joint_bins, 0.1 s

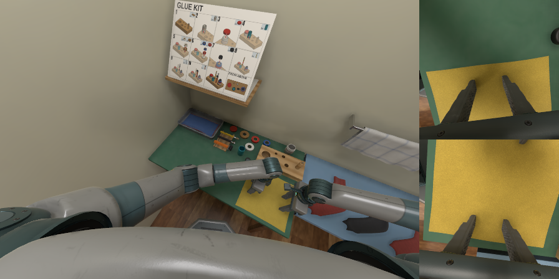R joints 33 69 -86 124 42 -58 -1, 323 -355 14, 3 8 -100, 92 -39 0, 55. L joints 35 -12 -78 78 30 -99 147, 393 -200 14, 2 6 -100, 92 -39 0, 55. Torso joints 855. Base. Head 6 54. Camera 127 3 800, 58 6 -81, 10 -100 0

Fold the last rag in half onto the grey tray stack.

128 128 128 128 129 128 127 110 128 128 128 128 128 129 128 110 128 128 128 128 128 128
